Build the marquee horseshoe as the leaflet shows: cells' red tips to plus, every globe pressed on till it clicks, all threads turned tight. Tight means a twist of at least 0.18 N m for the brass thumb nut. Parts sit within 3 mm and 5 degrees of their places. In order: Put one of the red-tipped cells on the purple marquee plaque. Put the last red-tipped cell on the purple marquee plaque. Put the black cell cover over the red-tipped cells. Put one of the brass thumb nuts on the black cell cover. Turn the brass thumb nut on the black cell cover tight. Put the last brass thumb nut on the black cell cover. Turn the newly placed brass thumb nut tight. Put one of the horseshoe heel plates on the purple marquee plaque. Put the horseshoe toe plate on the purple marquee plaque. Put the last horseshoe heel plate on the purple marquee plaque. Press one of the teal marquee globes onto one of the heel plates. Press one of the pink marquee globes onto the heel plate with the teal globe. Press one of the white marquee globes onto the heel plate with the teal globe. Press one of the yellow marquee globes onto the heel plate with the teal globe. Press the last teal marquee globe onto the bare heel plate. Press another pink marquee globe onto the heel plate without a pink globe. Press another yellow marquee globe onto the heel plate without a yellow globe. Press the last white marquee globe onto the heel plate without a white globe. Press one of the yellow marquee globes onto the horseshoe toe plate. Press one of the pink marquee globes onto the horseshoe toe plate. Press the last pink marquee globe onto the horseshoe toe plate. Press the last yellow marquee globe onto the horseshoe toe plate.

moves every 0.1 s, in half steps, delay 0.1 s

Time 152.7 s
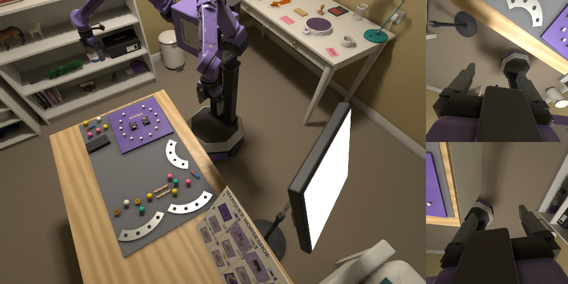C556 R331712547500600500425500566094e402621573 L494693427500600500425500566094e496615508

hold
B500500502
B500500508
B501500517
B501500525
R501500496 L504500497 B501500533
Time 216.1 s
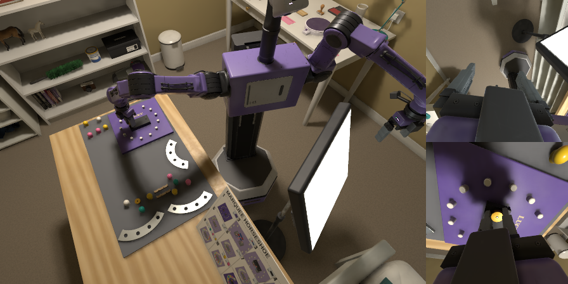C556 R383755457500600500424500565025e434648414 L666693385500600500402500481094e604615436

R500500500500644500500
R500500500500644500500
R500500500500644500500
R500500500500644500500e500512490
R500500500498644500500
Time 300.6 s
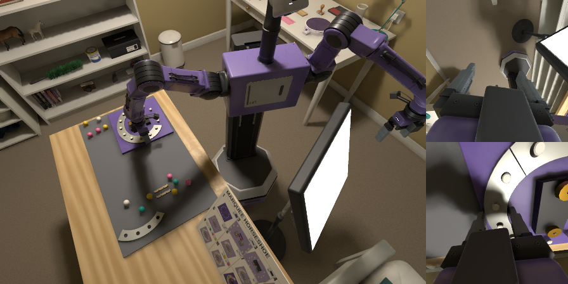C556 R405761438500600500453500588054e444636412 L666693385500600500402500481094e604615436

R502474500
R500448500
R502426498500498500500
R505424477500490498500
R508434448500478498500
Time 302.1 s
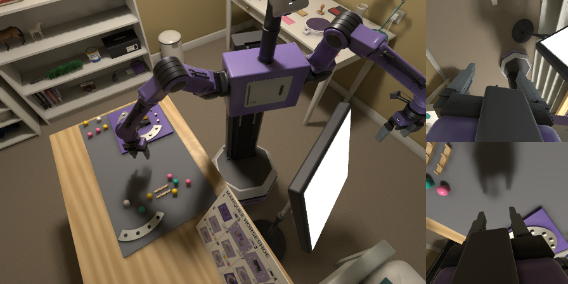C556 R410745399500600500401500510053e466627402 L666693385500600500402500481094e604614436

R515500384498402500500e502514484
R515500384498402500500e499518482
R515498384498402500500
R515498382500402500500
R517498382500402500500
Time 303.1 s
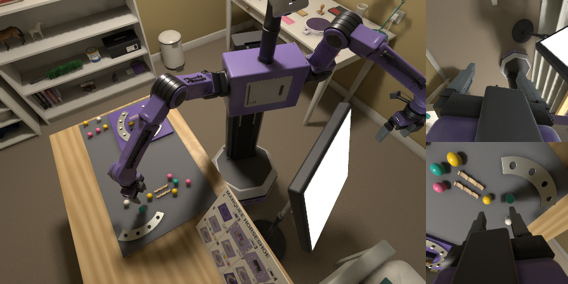C556 R417745348500600500483500402053e463637393 L666693385500600500402500481094e604614436

R515510382498410500500e481572466
R515522384498420500500e484588462
R514538403498442500500e490594461
R509550428498462500500e495590466
R506550457
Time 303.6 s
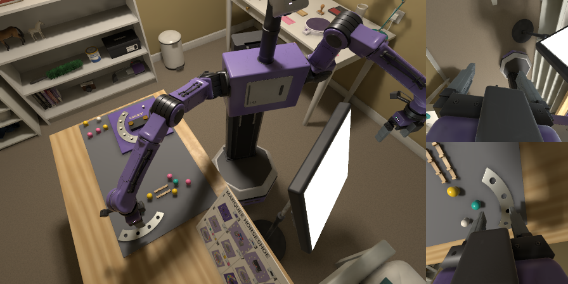C556 R420748324500600501544500410053e460653386 L666693385500600500402500481094e604614436

R503540479
R501526494
hold
hold
hold
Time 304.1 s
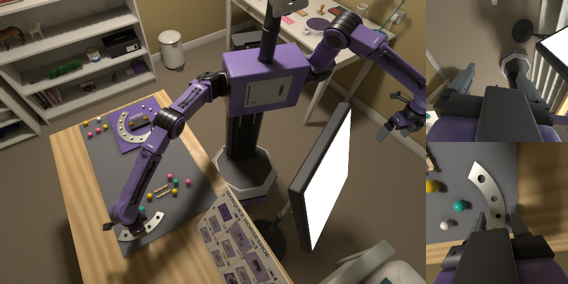C556 R420756318500600500551500414053e459663382 L666693385500600500402500481094e604615436

hold
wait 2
R500510500
R498524498500498500500
R498538498
R498544500
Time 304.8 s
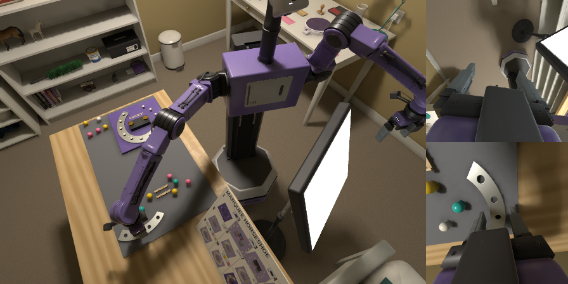C556 R420757318500600500551500414053e459664382 L666693385500600500402500481094e604615436

R500540500500500500500
R500530500
hold
hold
R500502500
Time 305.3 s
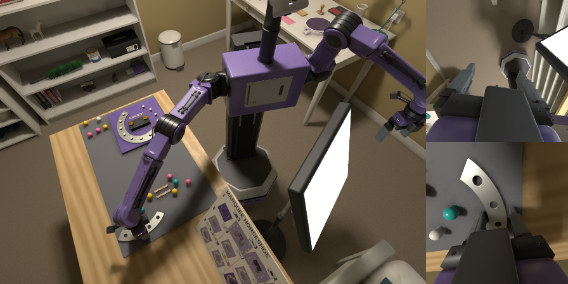C556 R420764318500600500551500414053e459670381 L666693385500600500402500481094e604615436

hold
R500500500500500500460
R500500500500500500460
R500500500500500500460
R502500500500500500490
R500500500500500500490
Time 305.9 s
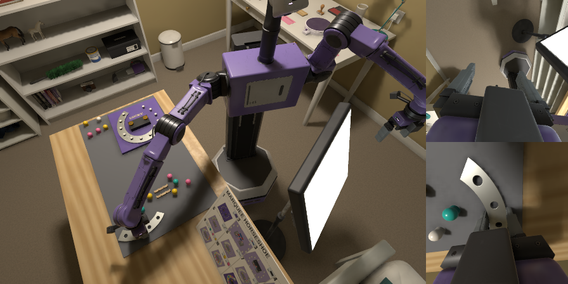C556 R420765318500600500551500414040e459670381 L666693385500600500402500481094e604615436

R500500500500500500490
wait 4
R500486500
R500468502
R501436504
R500412514500504500500
R498404541500516500500
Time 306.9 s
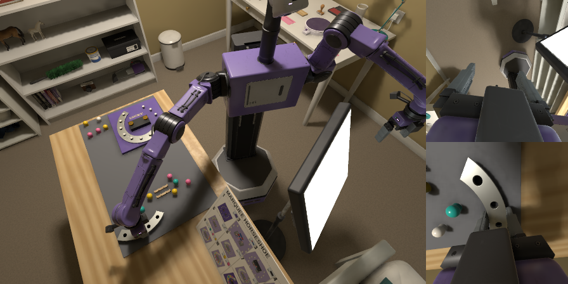C556 R420762318500600500551500414040e459667382 L666693385500600500402500481094e604615436

R495414574500532500500e510384537
R493442602502554500500
R490466621502574500500
R490486623502590500500
R490494619502596500500
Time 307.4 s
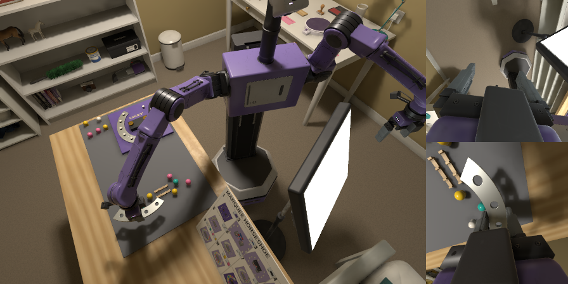C556 R419745332500600499527499404040e461644390 L666693385500600500402500481094e604615436

R491498615502598500500
R493498612502600500500e525458520
R493500612502600500500e527464518
R492500610502600500500e525470516
R490500611502598498500e519474515
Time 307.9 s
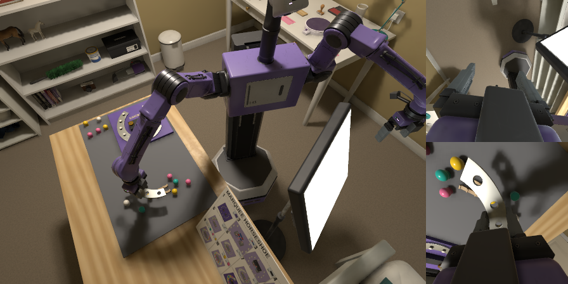C556 R417745356500600499458499409040e465633396 L666693385500600500402500481094e604615436

R490498611502598498500
R490498611502598500500
R492500610502598500500
R492500608502598500500
R494500608500598500500e504488512
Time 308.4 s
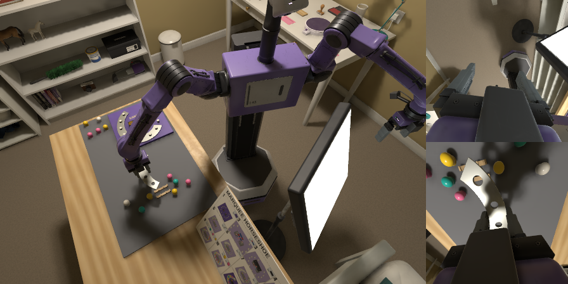C556 R415745379500600500409500459040e468628400 L666693385500600500402500481094e604614436

R492500608500598500500
R492500610500598500500
R492500608502598500500
R492500608502598500500
R492500608502596500500e485502508
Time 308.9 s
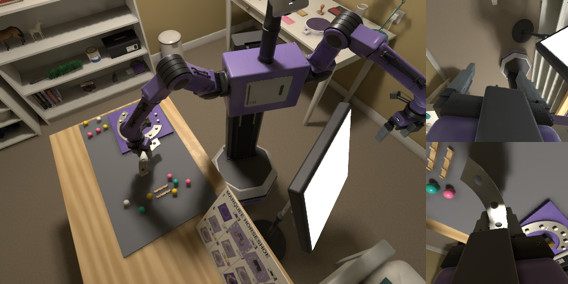C556 R414745402500600499404500529040e468625403 L666693385500600500402500481094e604614436

R492500610500596500500e481504507
R492498608500596500500
R492498610502598500500
R494500608502598500500
R492500608502598500500
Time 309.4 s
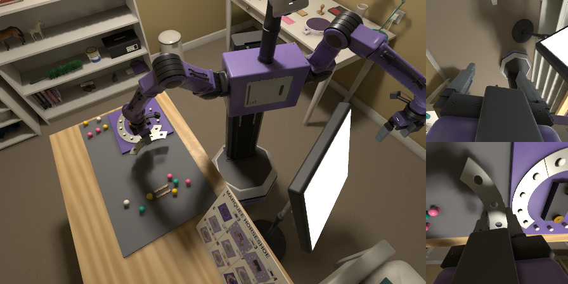C556 R412745424500600499446501584040e463626405 L666693385500600500402500481094e604614436

R492500608500598500500
R492500608500598500500e454520517
R492500610500598500500e450524518
R492500610502596500500
R491500617502594500500
